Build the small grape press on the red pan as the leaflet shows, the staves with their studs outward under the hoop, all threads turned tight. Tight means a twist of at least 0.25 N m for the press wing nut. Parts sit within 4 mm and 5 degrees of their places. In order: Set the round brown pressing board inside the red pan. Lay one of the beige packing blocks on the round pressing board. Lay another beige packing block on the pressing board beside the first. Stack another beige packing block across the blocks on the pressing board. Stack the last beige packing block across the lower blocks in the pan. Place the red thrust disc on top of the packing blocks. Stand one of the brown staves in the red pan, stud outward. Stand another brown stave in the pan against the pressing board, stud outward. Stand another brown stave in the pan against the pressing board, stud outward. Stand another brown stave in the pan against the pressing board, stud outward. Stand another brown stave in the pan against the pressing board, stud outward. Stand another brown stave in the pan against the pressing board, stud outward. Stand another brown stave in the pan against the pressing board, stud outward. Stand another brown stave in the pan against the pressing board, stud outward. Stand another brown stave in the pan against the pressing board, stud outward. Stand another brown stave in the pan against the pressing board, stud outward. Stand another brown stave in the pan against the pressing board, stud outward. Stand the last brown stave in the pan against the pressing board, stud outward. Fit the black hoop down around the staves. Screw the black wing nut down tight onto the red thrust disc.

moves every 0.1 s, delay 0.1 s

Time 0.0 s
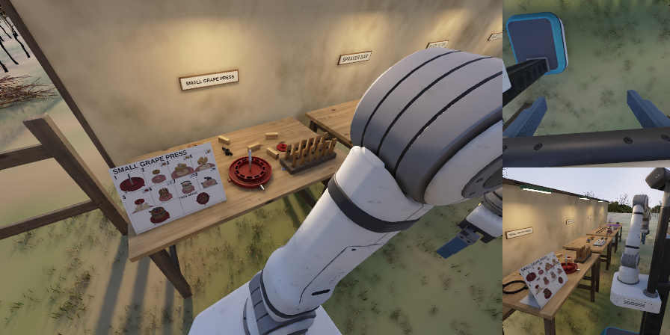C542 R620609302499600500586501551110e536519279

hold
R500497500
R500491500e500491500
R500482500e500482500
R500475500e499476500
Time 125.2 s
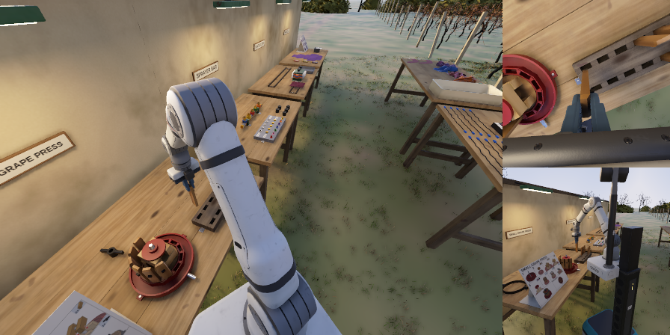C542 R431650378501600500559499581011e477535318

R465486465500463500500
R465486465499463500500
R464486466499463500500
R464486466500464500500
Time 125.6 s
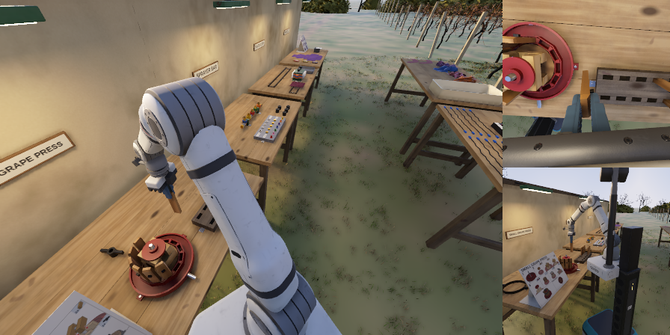C542 R418645365501600500516500599011e474533312

R464486466500464500500
R465487466500464500500
R469491470499467500500
R474498475499472500500
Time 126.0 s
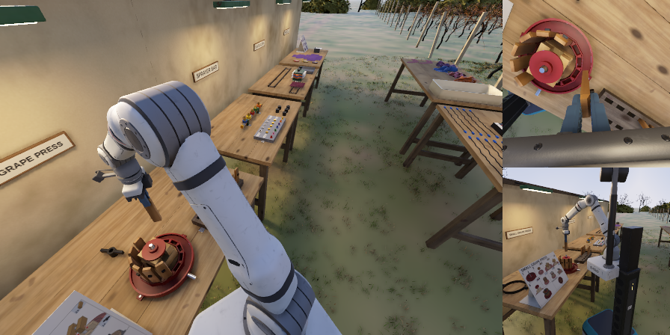C542 R403639351501600500464500593011e469533306

R482508483499481501500
R490514491500490501500
R497511496
R499504499500499500500
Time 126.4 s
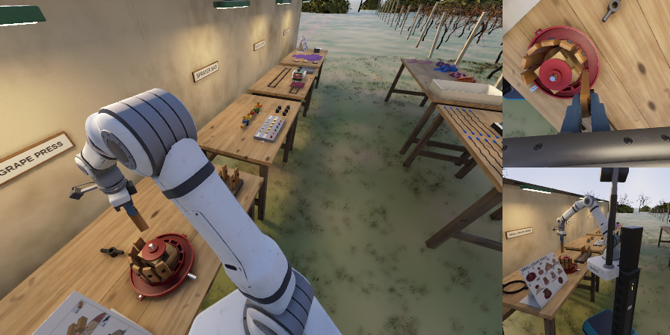C542 R395642344500600500439500579011e464535303

hold
hold
R501508501
R501519501
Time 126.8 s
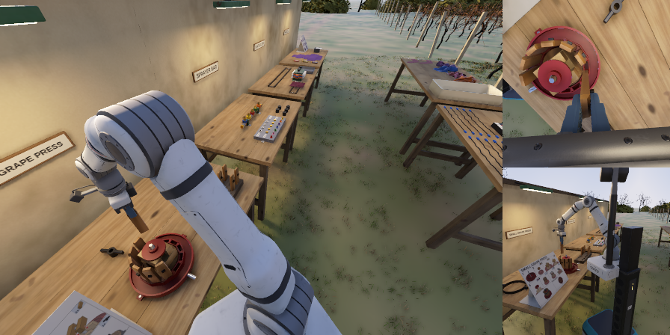C542 R395643343500600500438500578011e464535303

R501535501
R500547500
R500552500
R500549500
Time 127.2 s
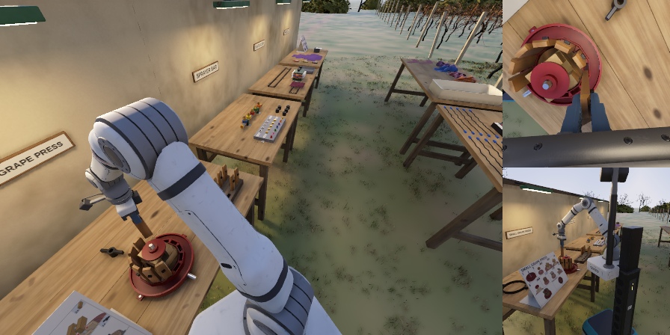C542 R395656344501600500438501579011e459539307

R501536500
R501524500
R500517500
R500517500
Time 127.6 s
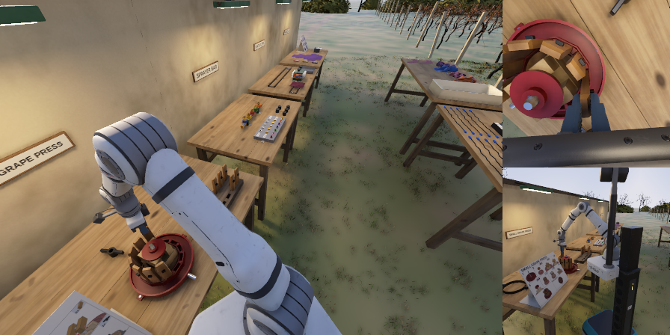C542 R395672344500600500438500579011e452547311

R500516500
R500514500
R501509500
R500503500
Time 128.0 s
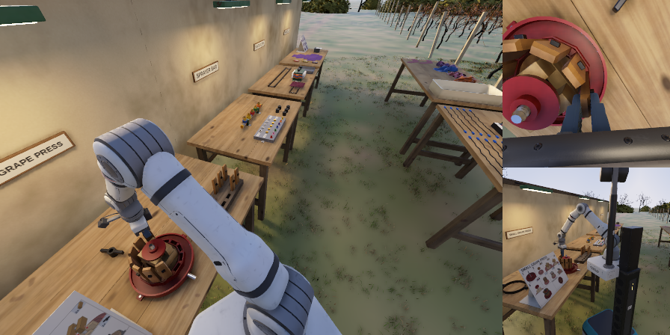C542 R396678344500600500438501579011e449550312

hold
hold
R500501500500501501510
R500501500500501501508
R500501500500500500500
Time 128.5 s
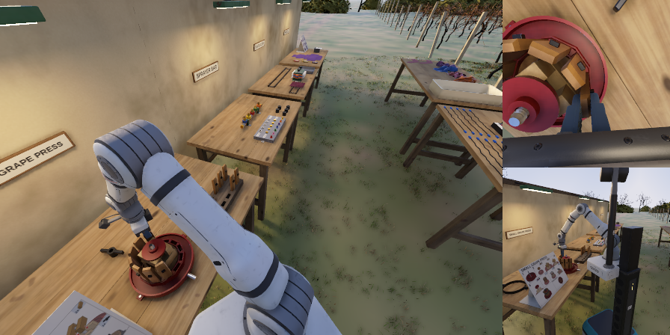C542 R395679344500600500438500579012e449550312

hold
hold
hold
hold
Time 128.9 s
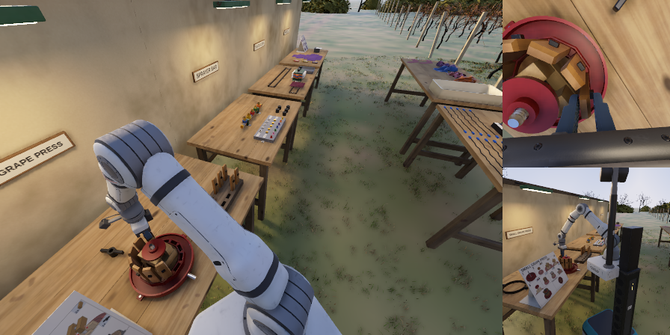C542 R396679344500600500438500579019e449551312

hold
R500491500
R501481501500501500500
R504472505500505500500
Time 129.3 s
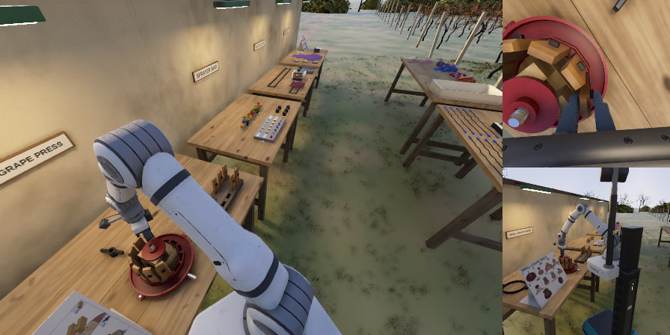C542 R396678344500600500438500579019e450550312

R509471511500511500505
R516479522500521500500
R522489530500530500500
R526497535500535500500
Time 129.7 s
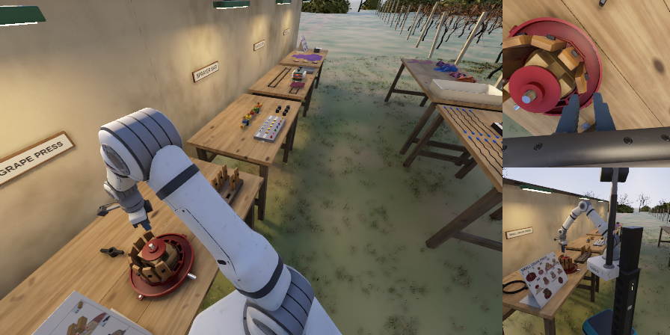C542 R399668348500600500452500588021e456544312

R527498537500536500500
R527499537500536500500
R527498537500536500500
R527499537500536500500
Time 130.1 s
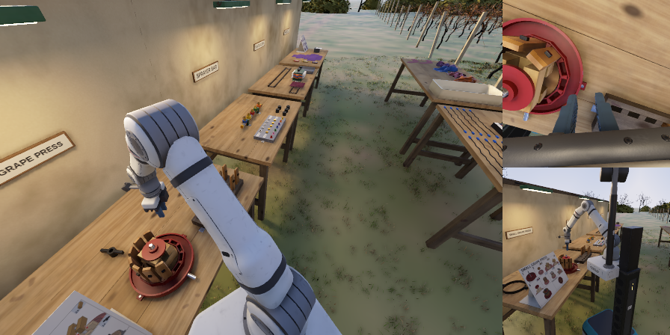C542 R410666363500600500500500600024e462544319

R527499537500537500500
R527499537500537499500
R527499537500536499500
R527498537500536500500
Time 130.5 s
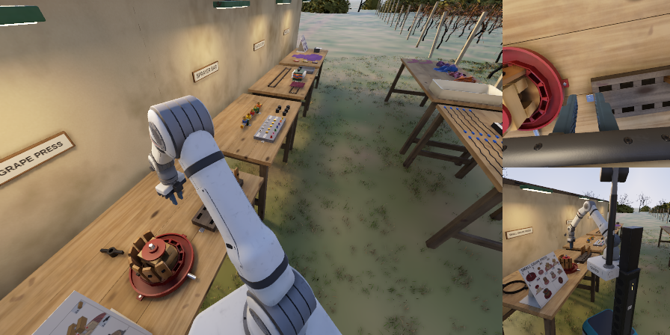C542 R421666378500600500551500586024e467545327

R528498537500537500500
R527498537501537500500
R527499537501536500500
R527499537500536500500
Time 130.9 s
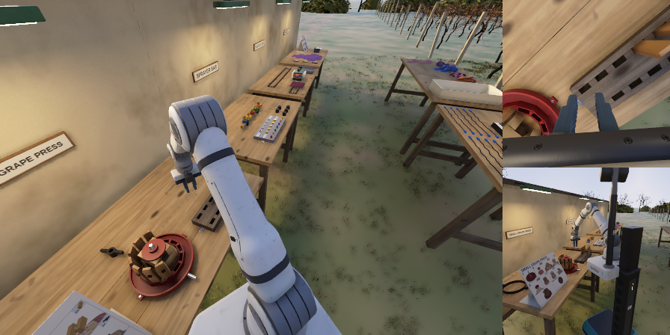C542 R432665394500600500587500549024e473548334

R527498537500536500500
R527499537500537500500
R526499536500536500500
R523506531500531500500
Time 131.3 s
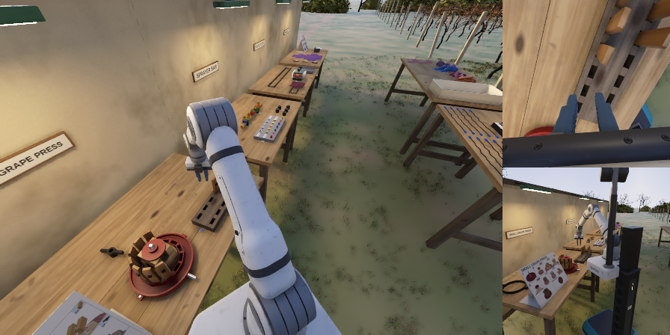C542 R443665409500600500600500499024e479552342

R518512524501524500500
R511518514501514500500
R505518507500507500500
R502513502
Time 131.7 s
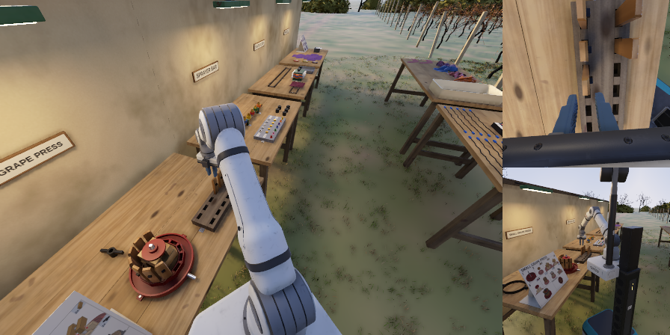C542 R451669419500600500594500465024e482558348

hold
hold
hold
hold
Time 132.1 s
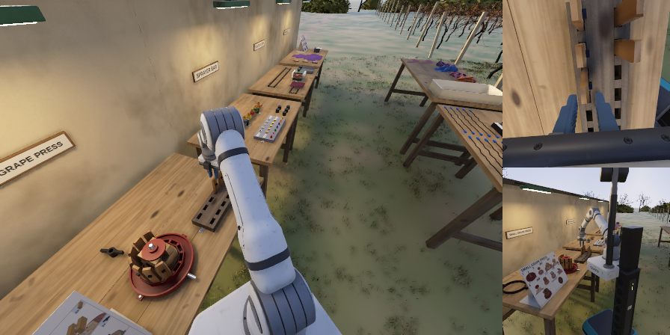C542 R451673420500600500593500463024e482560350

R499508501
R499516501
R499521501
R500519500
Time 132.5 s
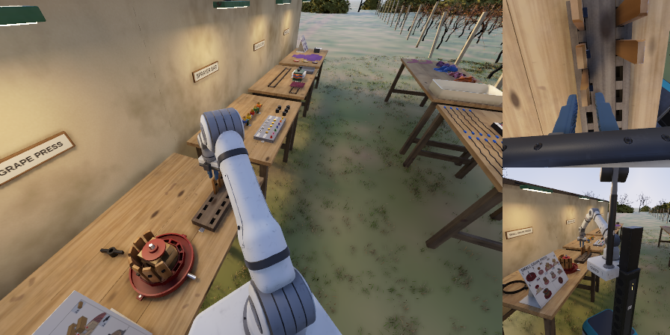C542 R451676420500600500593500463024e481562351

R500511499
hold
hold
R500499500500500499476
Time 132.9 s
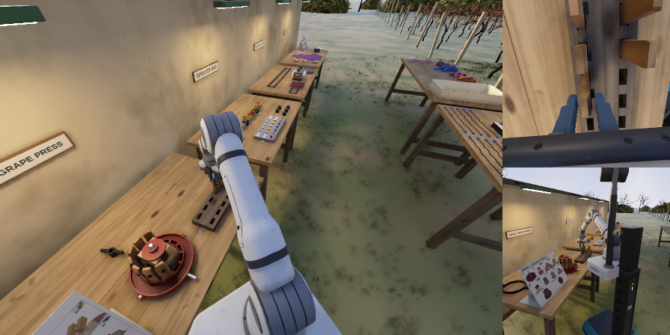C542 R451681420500600500593500463024e480565353

hold
R500500500
hold
hold
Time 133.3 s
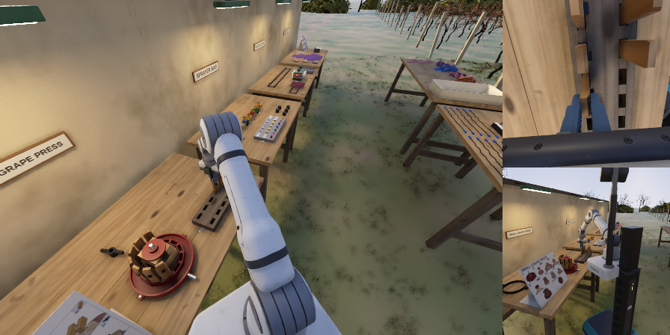C542 R451681420501600500593499463011e480565353

hold
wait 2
R500492500
R500481499
R499465498500499500500
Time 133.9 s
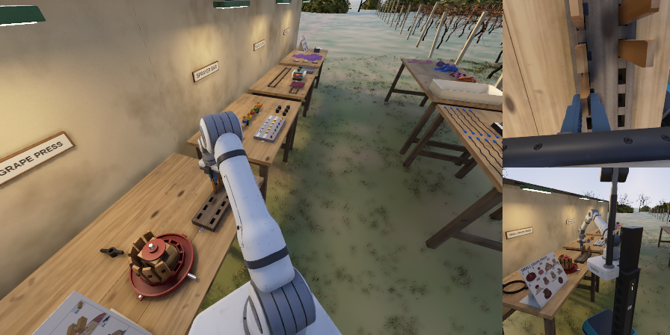C542 R451679420501600500593499463011e480564352

R497456493500495500500
R490459484500487500500
R483470473500479500500
R477479465500472500500
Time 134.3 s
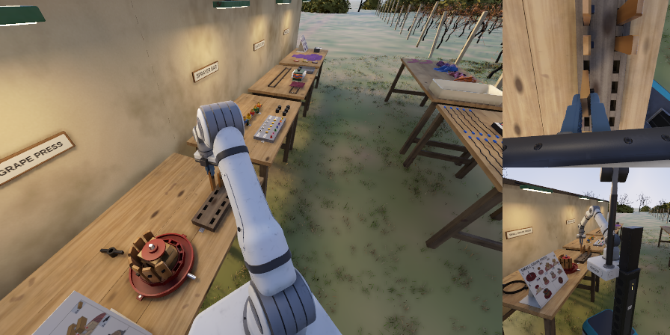C542 R448663416501600500597499474011e481555346

R475482461499468500500
R475484460499466500500
R475484459500466500500
R474484459500467500500
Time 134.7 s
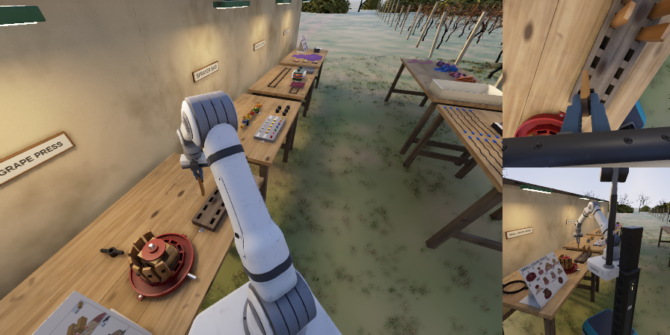C542 R438656400501600500598499520011e478546335

R474484459500467500500
R474485460499467500500
R474484460499466500500
R474484459500466500500
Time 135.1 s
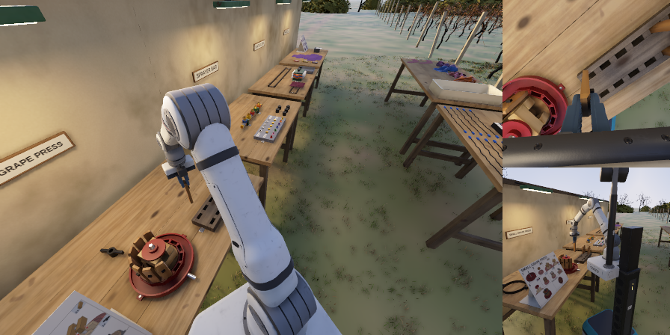C542 R427650383501600500578499563011e476539324

R474484459500467500500
R475484459500467500500
R475484459499467500500
R475484459499467500500
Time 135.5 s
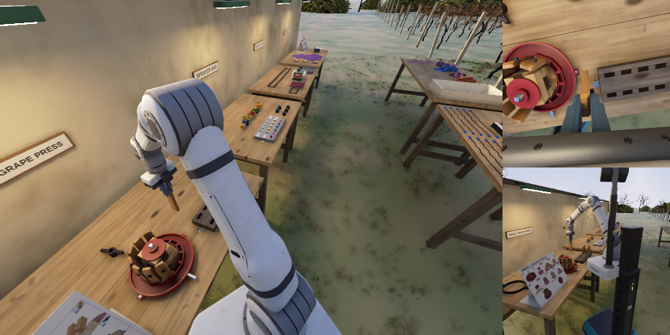C542 R417643367500600501540499592011e474534314

R474485460500467500500
R477491465500471500500
R482498472500476500500
R489507482499485500500
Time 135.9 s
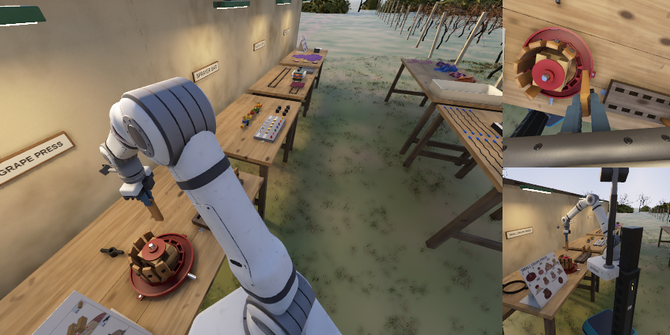C542 R407638351500600501497499600011e472531305

R494513490499492500500
R498511496
R499504499500499501500
hold
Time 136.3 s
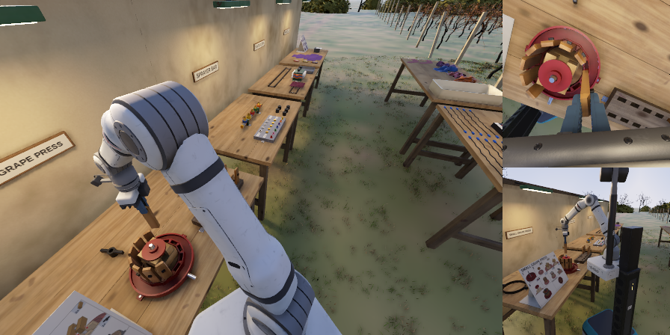C542 R404642347501600500486500599011e469532304

hold
R501508501
R501519501
R501535500500500499500
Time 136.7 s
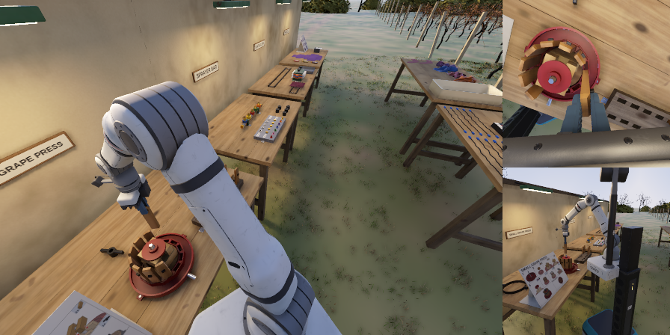C542 R404644348500600500486500599011e469532304

R500547500
R500552500
R500548501
R501536500
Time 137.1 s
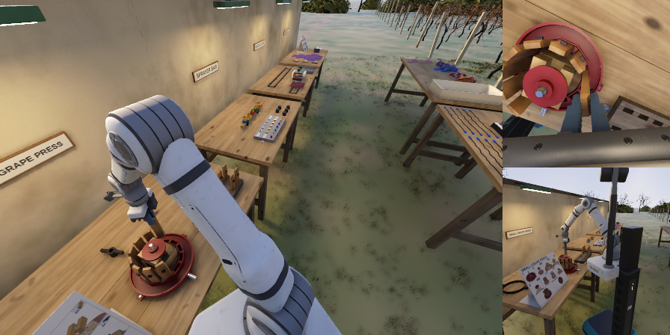C542 R405663347501600500486500599011e462539309

R501524500
R500517500
R500516500
R500517500
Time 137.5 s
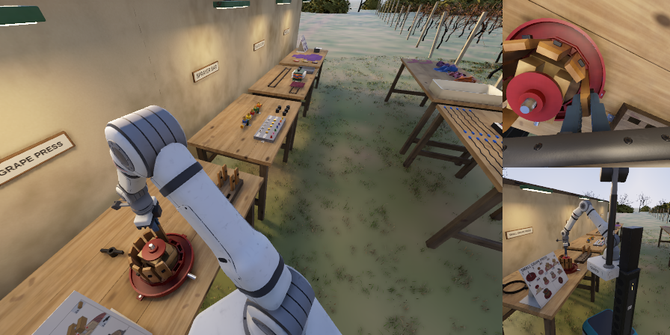C542 R405673348500600500486500599011e456544313

R500515500
R500509500
hold
hold
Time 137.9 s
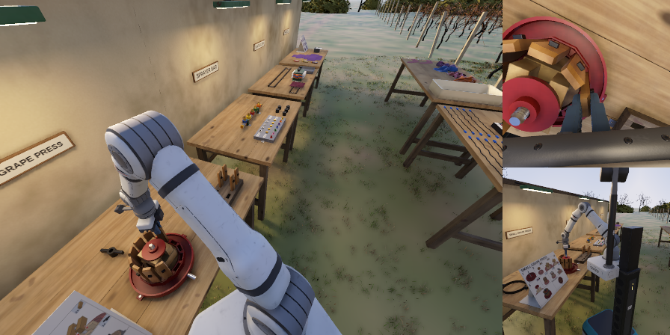C542 R405678348500600500486500599011e454547315

R500501500500500500510
R500501500500500500508
hold
hold
hold
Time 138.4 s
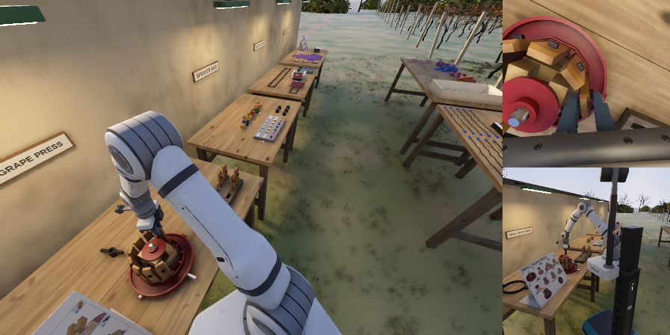C542 R405679348501600500486500599019e454548315

hold
hold
hold
hold
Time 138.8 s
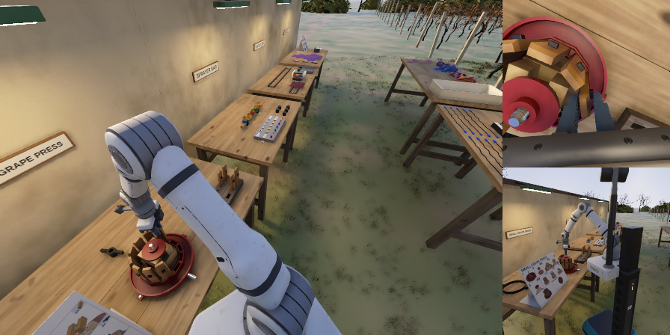C542 R405679348500600500486500599019e454548315

hold
hold
hold
hold
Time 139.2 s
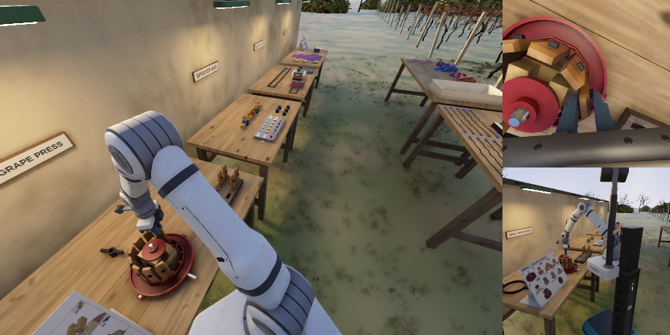C542 R405679348500600500486500599019e454548315

hold
R500491500
R501481501500501500500
R506471505500504500500
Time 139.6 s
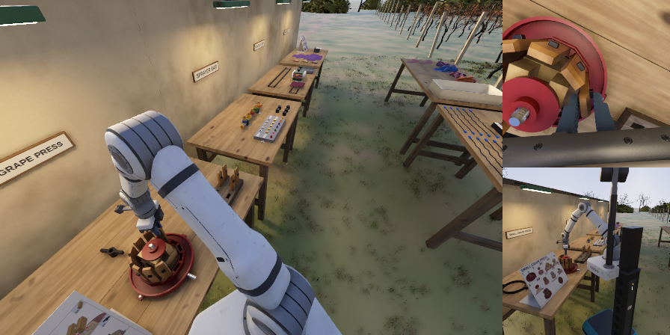C542 R405678347501600500486500599019e454547314

R512469512500509500505
R521477524500518500500
R529489534500526500500
R535497540500530500500
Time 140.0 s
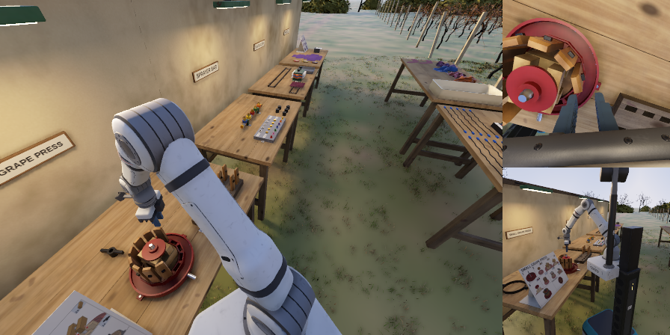C542 R409666353500600500499500600024e461541314

R537499542500532500500
R538499543500532500500
R537499543500532500500
R537499543500532500500
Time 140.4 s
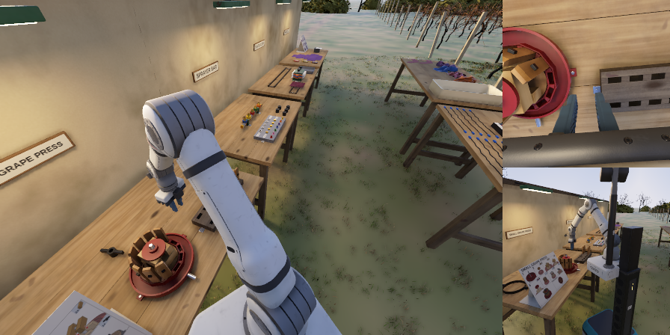C542 R424665370500600500543500590024e469541322

R538499542501533500500
R538498543501533500500
R538499543500532500500
R537499543500532500500
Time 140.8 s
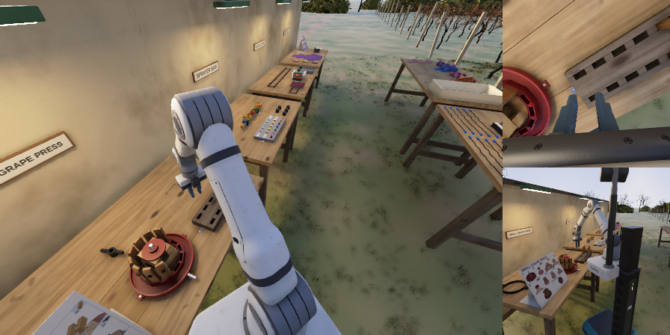C542 R439665387500600500579500561024e477542330

R537499542500532499500
R537498542500532499500
R537499542500532500500
R537499543501533500500
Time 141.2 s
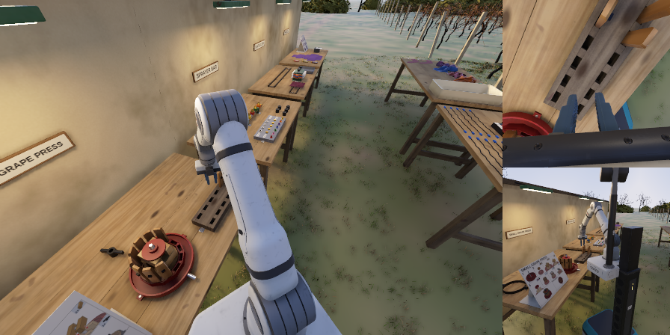C542 R455665405500600500598500520024e485546340

R537500541501532500500
R532506536500527500500
R525512528500521500500
R515518518501513500500
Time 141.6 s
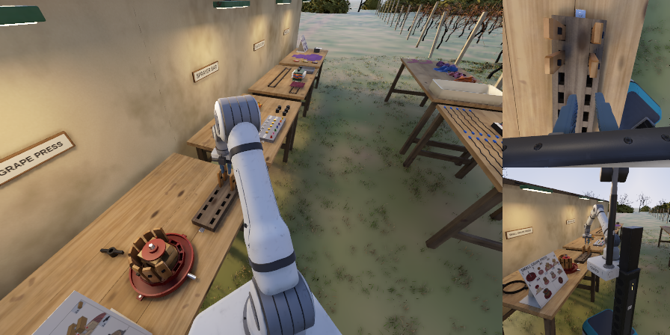C542 R469665421500600500597500476024e492553348

R507519508501506500500
R502513502500502500500
hold
hold
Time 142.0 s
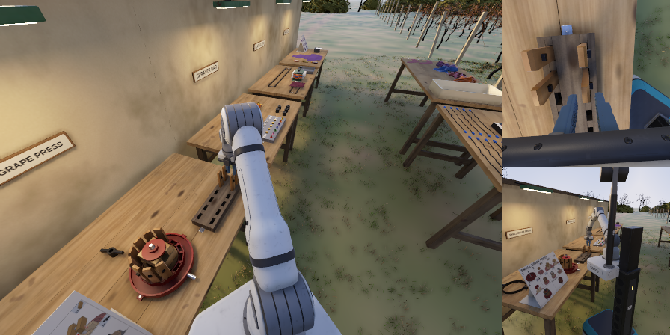C542 R473672426500600500593500464024e493559353

hold
hold
R499509500500501499500
R499518499
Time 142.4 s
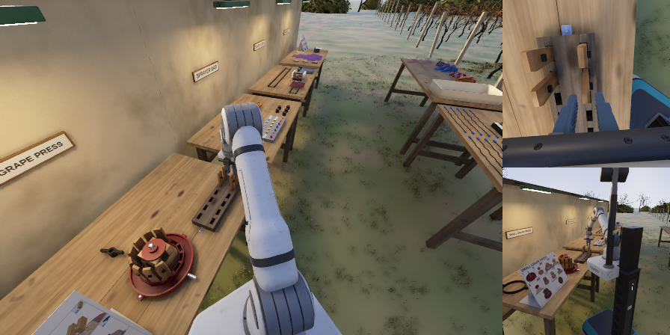C542 R473672426500600500593500464024e493559353

R499523499
R500519500
R501511500
hold
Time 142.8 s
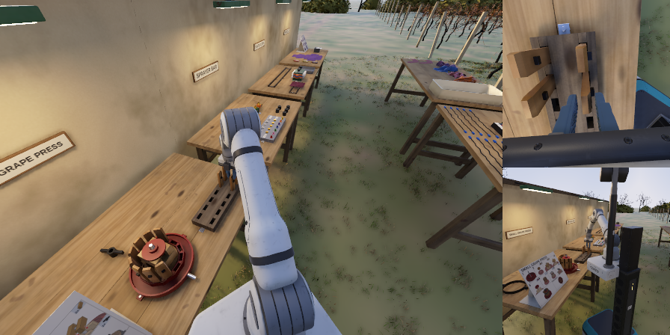C542 R473680426501600500593499463024e492563356

R500500500
R500500500500500500476
hold
hold
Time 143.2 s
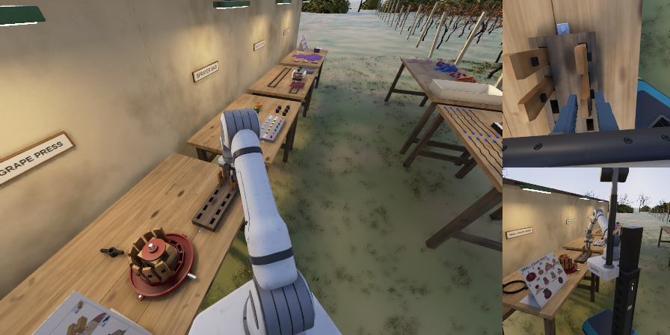C542 R473681426501600500593499463021e492564356

hold
hold
hold
R500491499
R500481499
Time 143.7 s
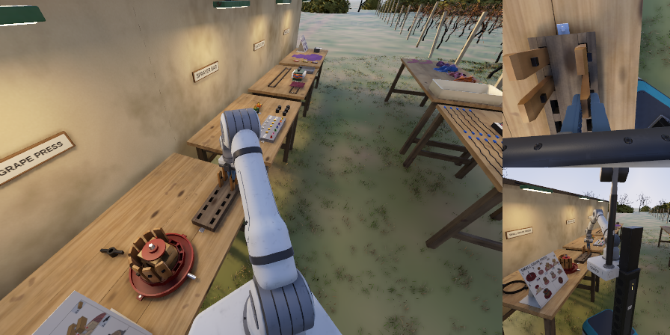C542 R473681426501600500593499463011e492564356

R498466497500499500500
R496458493500497500500
R488460484500491500500
R480469473500485500500
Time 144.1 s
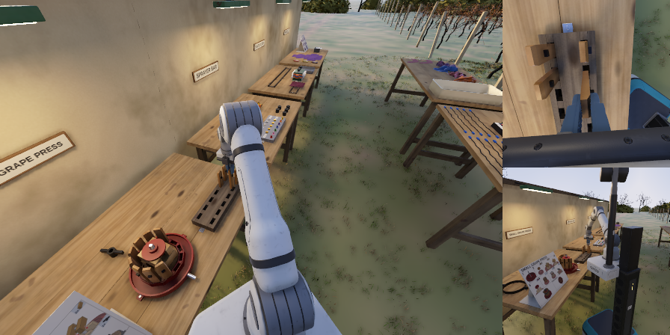C542 R472667424501600500594499466011e493557351

R472478463500479500500
R468482457500476500500
R467484454499475500500
R467484454499475500500
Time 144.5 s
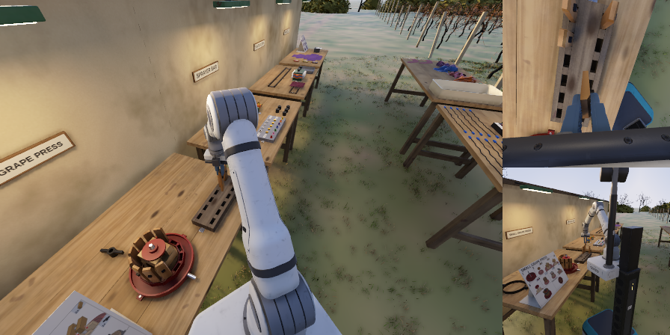C542 R461658409501600501600499495011e489546340

R467484455499475500500
R467484455500474500500
R467483455500474500500
R467483455500475500500
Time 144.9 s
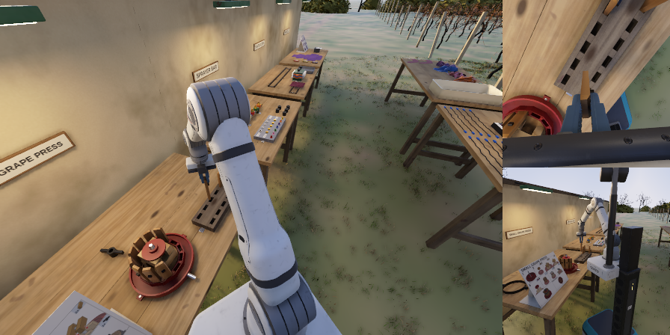C542 R447652390501600501595499532011e485537328

R467484455499475500500
R467485455499475500500
R467484455499475500500
R467483455500475500500
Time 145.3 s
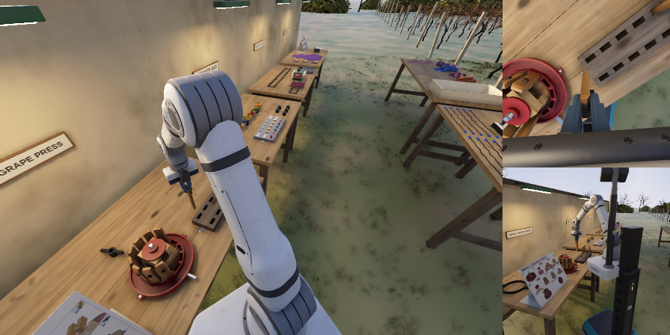C542 R433645372501600500578499563011e481531315

R467484454500474500500
R467485455499475500500
R471491462499479500500
R477498470499483500500
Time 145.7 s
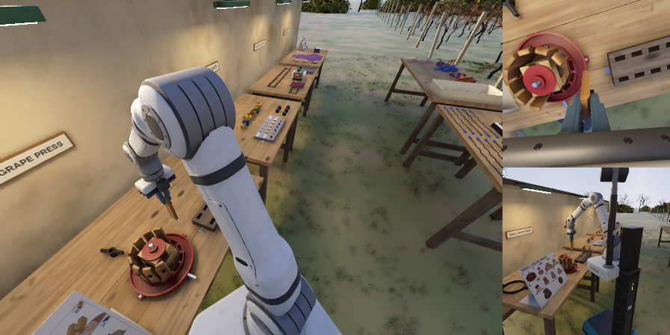C542 R420639354501600501550499586011e479528305

R486508480500489501500
R492513489500494501500
R497510496
hold
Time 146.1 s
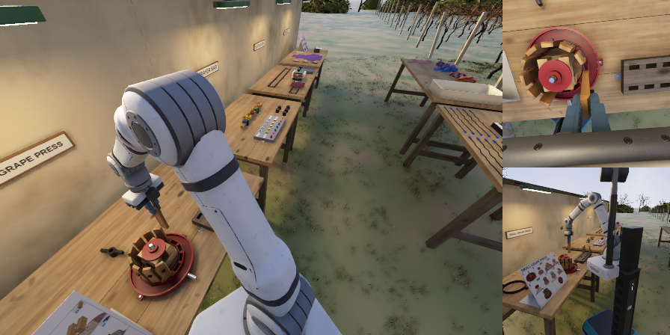C542 R414642346500600501537499593011e476528302

R501500500500500500500
hold
hold
hold
R500508501
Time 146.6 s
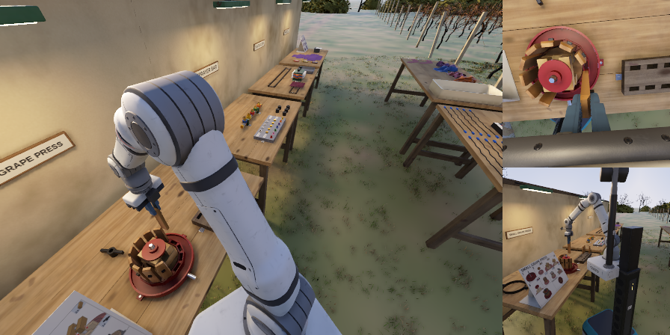C542 R414642346500600500537499593011e475528302

R500519501
R499535501
R499546501
R500552500
